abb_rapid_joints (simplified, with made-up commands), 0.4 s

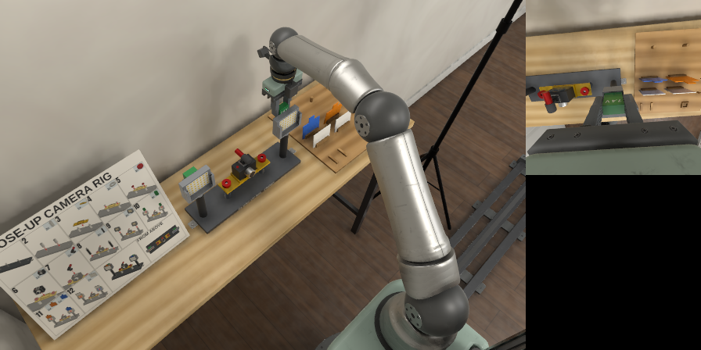R joints 20 46 7 61 -5 73 -14, 669 -184 215, 0 0 -100, 1 -100 0, 35. Torso joints 577. Base. Camera 88 425 1060, 42 -39 -82, -67 -74 1
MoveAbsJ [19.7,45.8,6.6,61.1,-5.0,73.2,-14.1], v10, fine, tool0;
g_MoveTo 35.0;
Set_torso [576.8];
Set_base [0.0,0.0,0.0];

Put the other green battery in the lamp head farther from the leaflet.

MoveAbsJ [19.7,46.2,6.6,61.8,-5.1,72.0,-14.0], v30, fine, tool0;
g_MoveTo 24.0;
